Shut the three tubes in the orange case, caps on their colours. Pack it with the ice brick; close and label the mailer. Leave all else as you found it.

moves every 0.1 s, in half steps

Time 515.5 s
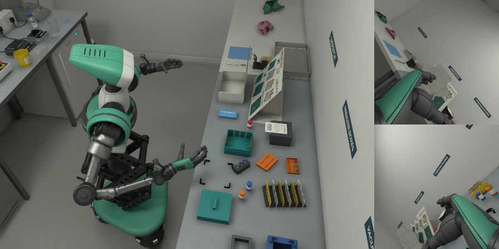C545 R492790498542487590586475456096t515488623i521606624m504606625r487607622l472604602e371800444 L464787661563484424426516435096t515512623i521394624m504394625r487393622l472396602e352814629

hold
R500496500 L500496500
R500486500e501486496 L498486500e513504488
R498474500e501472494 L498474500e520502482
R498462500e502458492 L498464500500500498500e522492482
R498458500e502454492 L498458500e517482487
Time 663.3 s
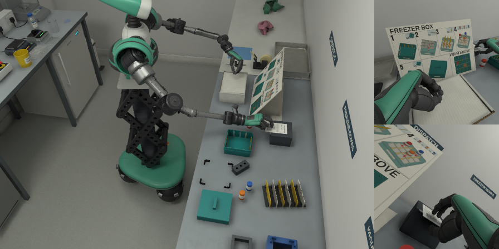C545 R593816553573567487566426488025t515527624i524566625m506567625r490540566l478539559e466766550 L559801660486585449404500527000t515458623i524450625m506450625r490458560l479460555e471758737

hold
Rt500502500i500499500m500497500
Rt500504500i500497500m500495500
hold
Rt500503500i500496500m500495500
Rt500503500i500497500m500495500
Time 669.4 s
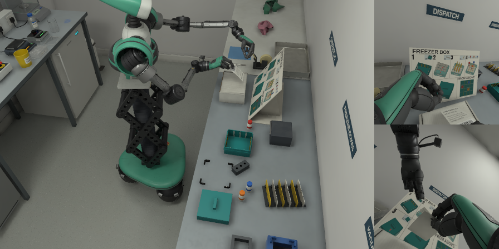C545 R553788656587547488546412492000t515540624i523552625m506551624r490543556l478542551e467779585 L577778668485571431402500521000t515458623i524450625m506450625r490458560l479460555e479752730

hold
hold
R502500502
R502502502 L502500500
hold
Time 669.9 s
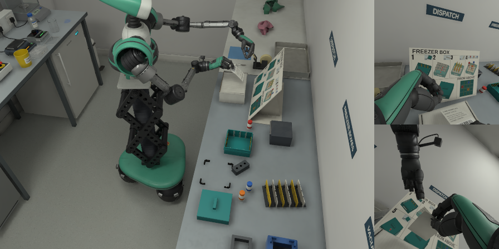C545 R553788656587547488546412492000t515540624i523552625m506551624r490543556l478542551e467779585 L577778668485571431402500521000t515458623i524450625m506450625r490458560l479460555e479752730

hold
hold
hold
R500516498498498500500t499507497i500497499m500495497 L492524488
R499532496496496499500t499506498m500496498 L483548474
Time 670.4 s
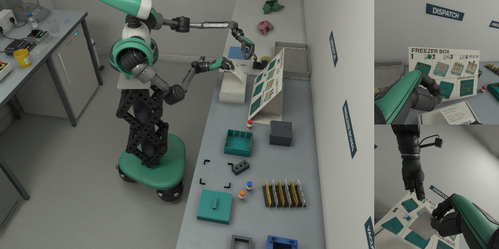C545 R553790656588547488546412493000t515540624i524552625m506550623r490543556l478542551e467779585 L576781666485571431402500521000t515458623i524450625m506450625r490458560l479460555e479752730

R499544494496496501500t498505498m500497498 L479564463
R497542493496496501500t498504499i499498500m500498499 L479560463
R486548499r500500501 L479560463
R474552505498498500500t499503499m500498499l500499501 L479560465e489522494
R472552506 L479560465
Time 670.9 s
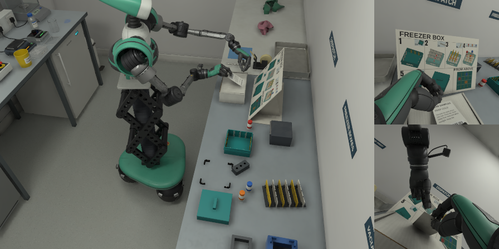C545 R550802656588547489547412496000t515539624i523551626m506551624r490543557l478542551e464782585 L571796657485571431402500521000t515458623i524450625m506450625r490458560l479460555e476760728

R479546504i500498499m500499499r500499501l501499501 L480562469
R487530503t500504499l501500501 L480562479
R494512501 L483560494500498500500
Rr500500501 L489544504
L495528503
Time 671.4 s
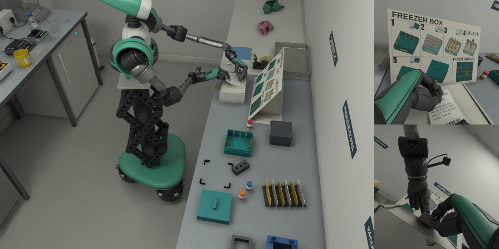C545 R547807656588547489547412496000t515539624i524551625m506551624r490542558l479541552e462783586 L567809654485570431402500520000t515458623i524450625m506450625r490458560l479460555e473766726

Rt500503499 L500518500
Rl500499501 L500516498
L498514500t500498500
hold
hold
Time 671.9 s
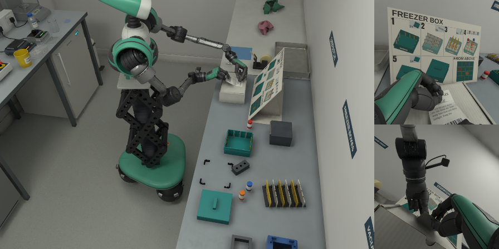C545 R547807656588547489547412496000t515539624i524551625m506551623r490542558l478540553e462783586 L567811654486570430402501520000t515458624i524450625m506452624r490458560l479460555e473767725

Rt500502500i500499500m500499500 Lt500498499m500500501
Rt501500500i500499500m500500501
Rt500499500i500501500m500501500 Lm500499501
Rt500498500i500502500m500502500
Rt500498500i500503500m500503500
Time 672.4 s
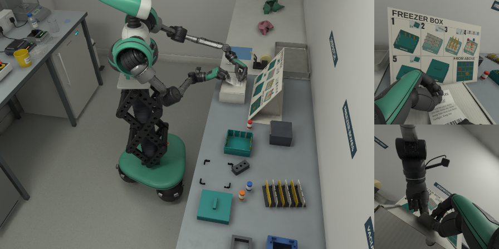C545 R547807656588547489547412496001t515537624i524553626m506553624r490542558l478540553e462783586 L567811654486570430402501520000t515458623i524450625m506452624r490458560l479460555e473767725

Rt500497500i500504500m500504500
Rt500493500i500509500m500507501r500500502l500500502
Rt500492500m500507501
Rt500493500m500506501 Lt500499499
Rt500495500r500500502l500500502
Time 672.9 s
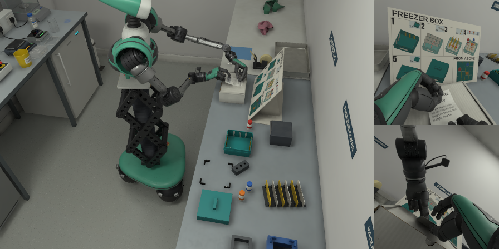C545 R547807656588547489547412496019t515528624i524562626m506561625r490542560l478540555e462783586 L567811654486570430402501520000t515459623i524450625m506452624r490458560l479460555e473767725

hold
Rr500500502
R498500502t500500499r500500502l501500502
R494500501t500501500r500500502
R489500502t500502500r500500502
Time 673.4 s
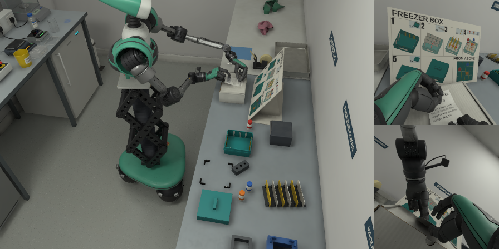C545 R547807656588547489547412496021t516526624i524562626m506562625r490542564l478540558e462783586 L567811654486570430402501520000t515459623i524450625m506452623r490458560l479460555e473767725

R487500503t499503500l500500501
R485500505t499503499r500499501l500499501 Lt501498500m499498502
R484498507t499503499e500500498
R487498503t500502500r500499501 Lm500497502
R491500502t500502501r500499501
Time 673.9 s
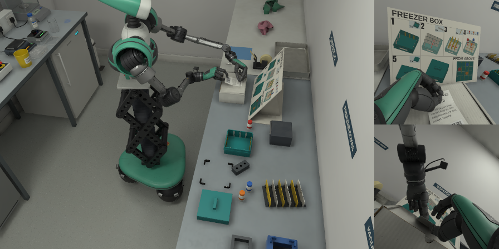C545 R543807657588547489546411496017t515530624i524562626m506562625r490541565l478539559e461784586 L567811654486570430402501520000t515459623i524450625m505452624r490458560l479460555e473767725

R491502502
R489502504t500501500
R491502502
hold
hold
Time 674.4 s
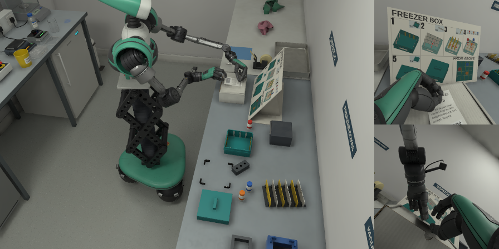C545 R541807658588547489547412496016t515531624i524562626m506562625r490540566l478539559e460784586 L567811654486570430402501520000t516459623i524450625m506452623r490458560l479460555e473767725

hold
hold
hold
R504500501
hold
